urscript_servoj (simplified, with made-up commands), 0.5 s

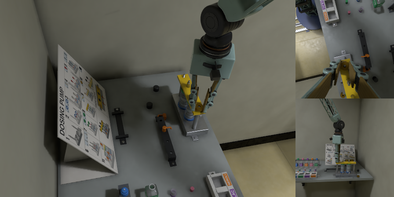R joints 66 33 113 1 35 45, 311 -633 168, 0 0 -100, 93 -37 0, 26. Torso joints 167. Base. Camera 658 -42 885, -18 -66 -73, -98 22 4
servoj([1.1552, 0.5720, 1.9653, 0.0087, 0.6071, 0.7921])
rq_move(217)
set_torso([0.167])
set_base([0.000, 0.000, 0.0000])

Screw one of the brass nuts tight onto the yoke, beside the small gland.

servoj([1.1570, 0.5707, 1.9647, 0.0117, 0.6062, 1.5780])
rq_move(230)
set_base([0.000, 0.000, -0.0002])
